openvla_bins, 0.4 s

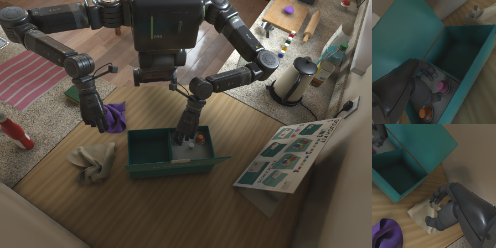R -315 -7 911, -12 52 85, 38 81 -44, 40, tips 15 20 124, 24 74 125, 6 75 125, -10 40 66, -21 39 60. L -20 47 999, -12 53 84, 34 -77 53, 37, tips 14 -21 125, 24 -72 125, 6 -72 125, -10 -40 66, -22 -39 59. Base. Camera 988, 12 -52 -85

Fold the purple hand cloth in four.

128 128 128 128 128 128 107 128 128 128 128 128 128 128 128 128 128 128 128 128 128 128 162 101 111 128 128 128 97 128 128 128 128 128 128 128 128 128 128 128 128 128 128 128 128 128 128
